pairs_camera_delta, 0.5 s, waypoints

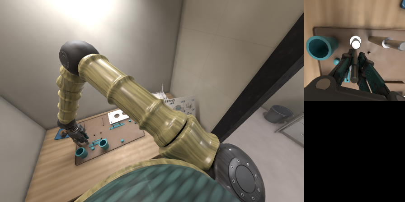R -521 295 778, 0 73 68, -19 -67 72, 15. Base. Head -36 43. Camera 828, 0 -73 -68

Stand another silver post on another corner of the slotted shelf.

position x=+37 y=-65 z=-27 rotation rx=+0.2 ry=+0.3 rz=+0.4 grip=-15 | base forward=+0 left=+0 turn_left=+0.0 | head pan=+0.1 tilt=+0.0
